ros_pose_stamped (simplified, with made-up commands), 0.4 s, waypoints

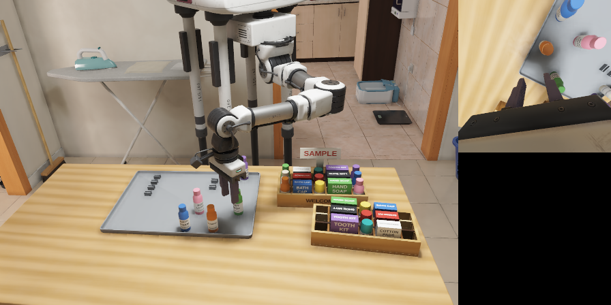R 590 -437 131, 1 0 -100, -100 -4 -1, 37. Base. Camera 1364 -864 759, -76 43 -49, 53 85 -7
pose: {position: {x: 0.5903, y: -0.4367, z: 0.1313}, orientation: {x: -0.722, y: 0.692, z: -0.002, w: 0.004}}
gripper: {position: 0.0374}
base: {forward: 0.0000, left: 0.0000, turn_left: 0.000}

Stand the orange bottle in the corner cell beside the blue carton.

pose: {position: {x: 0.5529, y: -0.4834, z: 0.1178}, orientation: {x: -0.673, y: 0.740, z: -0.006, w: 0.002}}
base: {forward: -0.0001, left: -0.0001, turn_left: 0.000}
